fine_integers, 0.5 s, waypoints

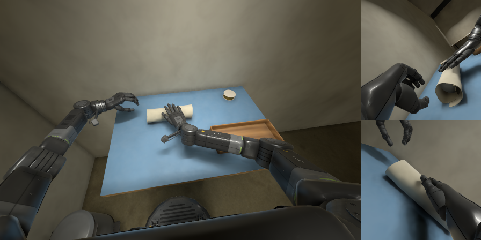R 535 -19 15, 43 12 -89, 86 24 45, 30, tips 56 104 75, 27 143 97, 4 153 102, -18 145 98, -40 123 85. L 606 179 103, 24 -67 -71, -28 65 -71, 31, tips 15 -24 124, 21 -70 125, 4 -70 125, -13 -69 121, -27 -72 109. Base. Head -7 50. Camera 72 -8 614, 62 -8 -78, -12 -99 0
53506,-1903,1452,17071,22379,5287,2963,5575,10375,7454,2651,14342,9733,440,15336,10174,-1781,14480,9760,-4011,12272,8540,60601,17884,10261,-5378,27437,-11469,3071,1512,-2390,12424,2111,-6950,12505,394,-6972,12528,-1279,-6938,12121,-2740,-7193,10919,0,0,0,-1194,8814

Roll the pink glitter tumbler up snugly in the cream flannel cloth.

62481,-1880,1203,17139,22444,5166,2823,5580,10426,7470,2644,14180,9911,396,15302,10149,-1778,14468,9773,-3999,12312,8512,60640,17885,10247,-5372,27440,-11472,3053,1509,-2401,12424,2074,-6986,12488,391,-6977,12525,-1298,-6958,12179,-2790,-7221,10877,5,-5,-1,-1204,8796
